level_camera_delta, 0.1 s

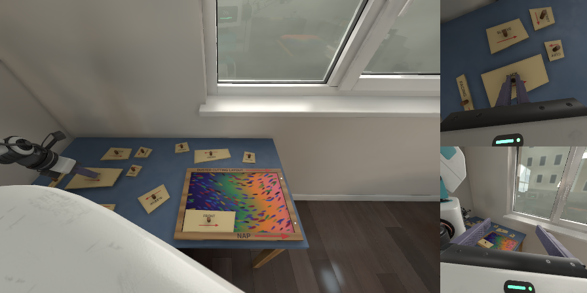R 435 63 -89, -47 14 87, 88 8 46, 128. L -540 546 364, 7 94 33, 97 0 -23, 12. Base. Head 26 46. Camera 583, 0 72 70, 100 0 0

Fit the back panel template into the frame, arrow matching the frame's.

R500500500 L511470498500500500488 B500500500 E499499
